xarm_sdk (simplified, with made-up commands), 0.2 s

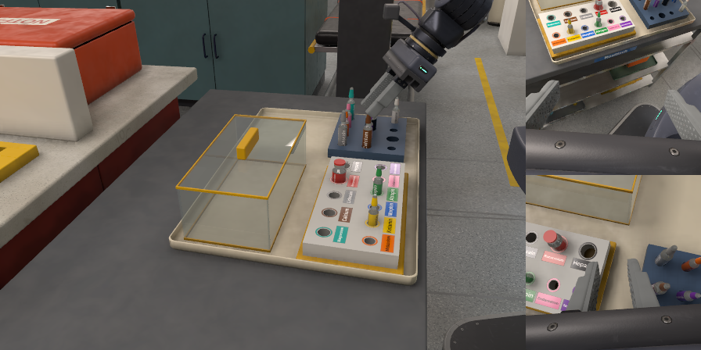R 473 -150 940, 62 -4 -78, -6 -100 0, 29. L 273 218 1081, 43 -61 -66, -77 -63 8, 110. Camera 745 650 1287, -7 -86 -51, -99 11 -4
right.set_servo_cartesian([473.1, -150.2, 940.0, 179.8, -38.7, -3.5])
right.set_gripper_position(222)
left.set_servo_cartesian([272.8, 217.5, 1081.5, 173.5, -48.2, -45.9])
left.set_gripper_position(850)

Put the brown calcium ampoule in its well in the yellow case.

right.set_servo_cartesian([462.1, -191.5, 935.6, 179.8, -38.7, -6.4])
left.set_servo_cartesian([273.0, 217.6, 1081.5, 173.6, -48.2, -46.0])
